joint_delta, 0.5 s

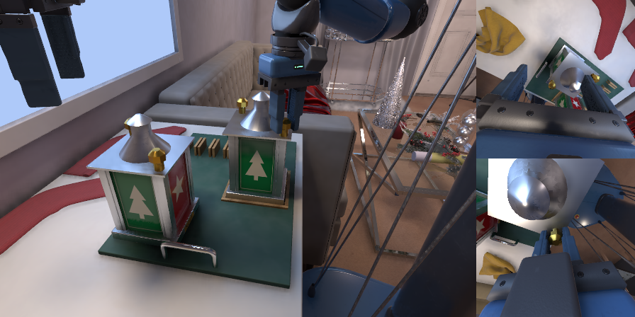R joints -33 -9 116 0 -106 103, 327 -57 976, 0 0 -100, -94 -33 0, 25. L joints -14 37 73 1 -108 -155, 630 73 1097, 3 -2 -100, 18 -98 3, 94. Torso joints 845. Base. Camera 439 402 1179, -5 -86 -51, -100 6 0

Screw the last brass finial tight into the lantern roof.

R501502499501497998491 L501500499500501500500
